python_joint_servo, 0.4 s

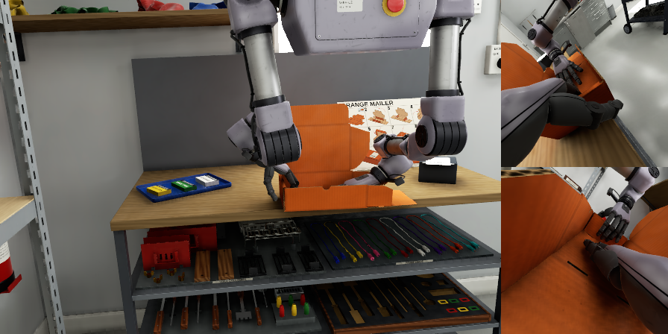R joints -11 -1 92 53 -82 -94, 285 -98 758, -1 29 -96, 7 96 29, 30, tips 55 104 74, 30 144 96, 5 155 99, -20 146 96, -44 121 87. L joints -11 -9 110 29 -100 -90, 295 125 832, 0 -1 -100, 5 100 -1, 41, tips 77 -31 107, 24 -86 125, 5 -88 125, -14 -87 122, -39 -101 104. Torso joints 566. Base. Camera -894 311 1214, 97 -8 -23, -10 -99 -4
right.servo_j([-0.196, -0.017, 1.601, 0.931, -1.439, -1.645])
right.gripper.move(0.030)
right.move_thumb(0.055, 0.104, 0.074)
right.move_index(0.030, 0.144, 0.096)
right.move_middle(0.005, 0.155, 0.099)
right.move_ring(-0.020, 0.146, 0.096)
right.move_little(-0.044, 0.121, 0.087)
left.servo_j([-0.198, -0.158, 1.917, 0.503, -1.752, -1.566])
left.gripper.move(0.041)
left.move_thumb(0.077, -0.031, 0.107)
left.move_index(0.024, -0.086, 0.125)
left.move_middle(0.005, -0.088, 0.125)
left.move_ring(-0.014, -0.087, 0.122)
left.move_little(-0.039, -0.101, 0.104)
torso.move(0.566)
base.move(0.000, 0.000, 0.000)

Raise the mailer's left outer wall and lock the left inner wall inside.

right.servo_j([-0.193, -0.052, 1.590, 0.816, -1.436, -1.617])
right.gripper.move(0.016)
right.move_thumb(0.055, 0.105, 0.074)
right.move_index(0.029, 0.134, 0.106)
right.move_middle(0.005, 0.138, 0.116)
right.move_ring(-0.019, 0.135, 0.107)
right.move_little(-0.044, 0.122, 0.086)
left.servo_j([-0.199, -0.151, 1.938, 0.466, -1.767, -1.564])
left.gripper.move(0.028)
left.move_index(0.024, -0.077, 0.125)
left.move_middle(0.005, -0.075, 0.124)
left.move_ring(-0.014, -0.077, 0.121)
left.move_little(-0.040, -0.102, 0.104)
torso.move(0.565)
